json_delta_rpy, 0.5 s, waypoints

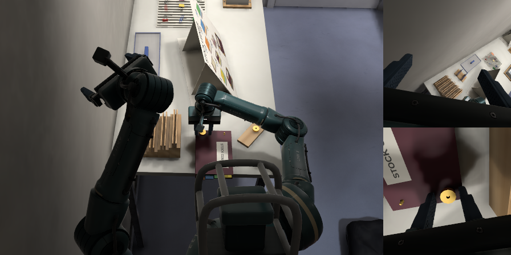R 525 -257 48, 1 0 -100, 54 84 1, 38. L 411 91 651, 85 4 -52, 16 -97 17, 110. Base. Camera -208 305 1331, 48 -34 -81, -55 -83 1

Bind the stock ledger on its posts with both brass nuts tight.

{"right": {"position": {"x": 0.6, "y": 0.2, "z": 0.8}, "rotation": {"roll": -0.5, "pitch": 0.1, "yaw": 60.2}}, "left": {"position": {"x": 0.6, "y": 0.1, "z": -0.5}}, "base": {"forward": -0.5, "left": 0.0, "turn_left": 0.0}}
